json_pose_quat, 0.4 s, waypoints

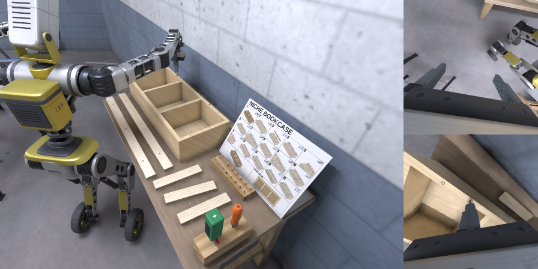R 592 -377 181, 0 0 -100, 0 -100 0, 0. L 330 300 272, 0 0 -100, -82 -57 0, 110. Base. Camera -688 -719 810, 74 10 -66, 14 -99 1
{"right": {"position": [0.592, -0.377, 0.181], "rotation": [0.000, -1.000, 0.000, 0.001], "gripper": 0.000}, "left": {"position": [0.330, 0.300, 0.272], "rotation": [0.000, -0.886, 0.464, -0.002], "gripper": 0.110}, "base": [0.000, 0.000, 0.000]}

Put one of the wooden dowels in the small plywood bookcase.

{"right": {"position": [0.592, -0.377, 0.163]}}
